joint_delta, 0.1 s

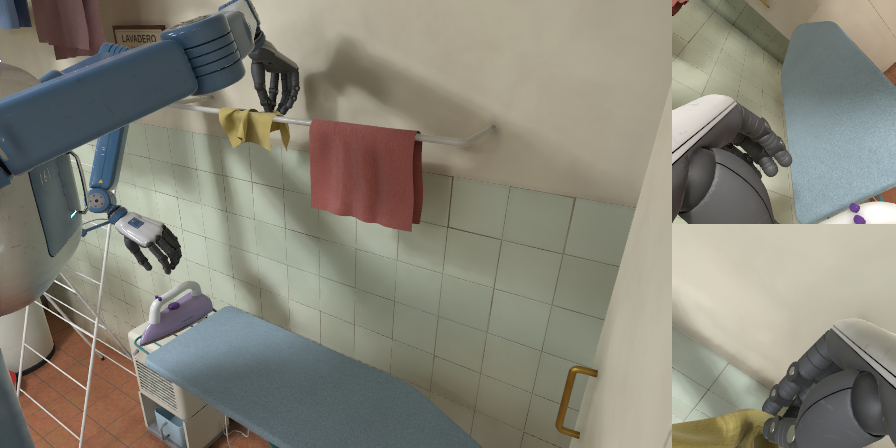R joints 110 -22 -83 61 -99 70 -136, 614 486 1631, 1 0 -100, 71 70 0, 0, tips 23 53 177, 34 72 178, 5 73 179, -18 70 173, -39 73 155. L joints -39 109 -62 127 -85 -58 132, 210 538 1118, 25 12 -96, -81 57 -14, 70, tips 21 -21 177, 30 -112 178, 6 -112 178, -18 -113 172, -39 -116 155. Torso joints 763. Camera 529 -881 1842, 18 90 -39, 98 -20 0

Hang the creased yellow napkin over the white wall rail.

Rt501524491i495490496m501496496r499506500l499507501 Lt500500500i500500500m500500500l500500500
